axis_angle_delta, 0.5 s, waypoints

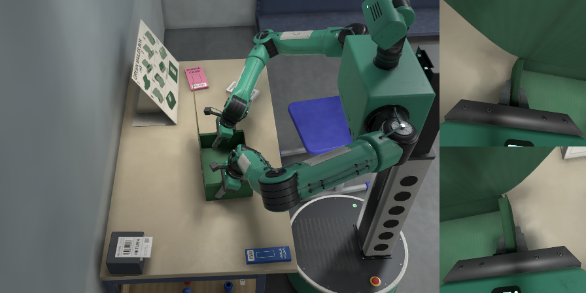R 608 -133 23, 42 2 -91, 6 -100 0, 13. L 601 130 35, 46 5 -89, 8 -100 -1, 11. Base. Camera 594 1192 1441, 0 -68 -74, -100 3 -3

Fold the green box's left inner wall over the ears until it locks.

right position: -0.1 0.0 -0.1; rotation: 0.07 -0.95 -0.29 0.6; gripper: 0.9
left position: 0.0 0.0 -1.6; rotation: -0.99 0.12 -0.04 1.1; gripper: 0.5
base: 0.0 0.0 0.0
